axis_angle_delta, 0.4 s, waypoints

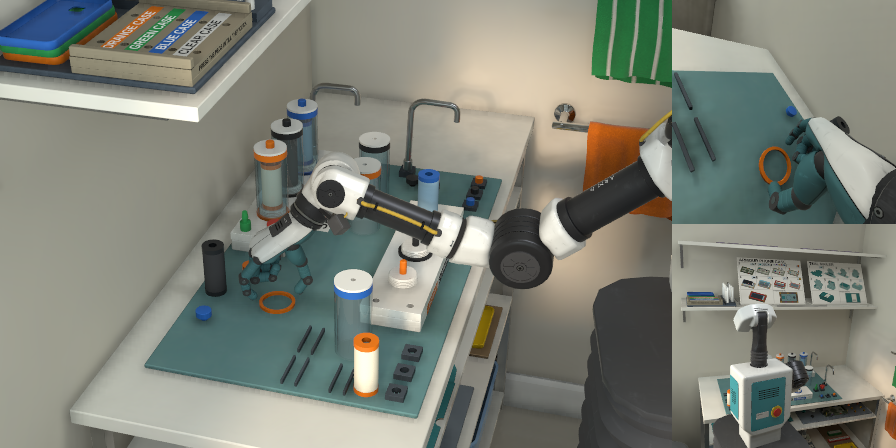R 653 -261 849, 1 0 -100, 94 34 1, 40, tips 15 9 116, 15 85 117, 7 44 74, -10 40 66, -21 39 60. Base. Camera 373 1238 1889, 10 -85 -51, -99 -11 -1

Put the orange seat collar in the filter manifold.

position: 0.0 -0.1 -1.4; rotation: -0.19 -0.98 0.00 0.6; gripper: 4.1; thumb: -0.1 0.0 0.0; index: 0.0 0.0 0.0; middle: 0.0 0.0 0.0; ring: 0.0 0.0 0.0; little: -0.1 0.0 -0.1
